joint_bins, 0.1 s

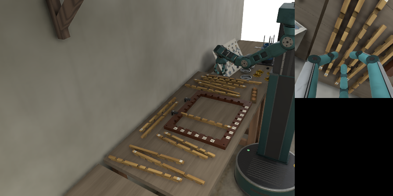R joints 109 46 57 -40 -88 -112, -168 -504 102, -4 0 -100, 100 0 -4, 36, tips 0 -26 153, 23 13 152, -23 13 152. Torso joints 726. Base. Camera 1661 164 1072, -66 -55 -52, -58 81 -12

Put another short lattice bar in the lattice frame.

128 128 129 128 127 127 62 128 128 128 128 128 128 128 128 128 121 128 128 128
